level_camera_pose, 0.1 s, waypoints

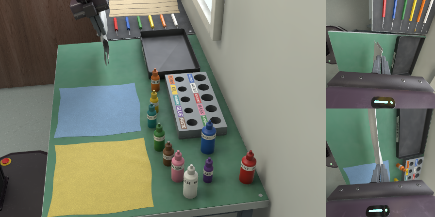R -202 634 1208, 27 96 4, 95 -27 13, 2. L -228 634 1408, 27 96 3, 95 -28 13, 2. Base. Camera 1610, 0 62 79, 100 1 0
R450658552527596504595473513002 L443659602527596503595472513002 B500500500

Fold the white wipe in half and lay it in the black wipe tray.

R450659552527596503595473513003 L443659602527596503595473513004 B500501499
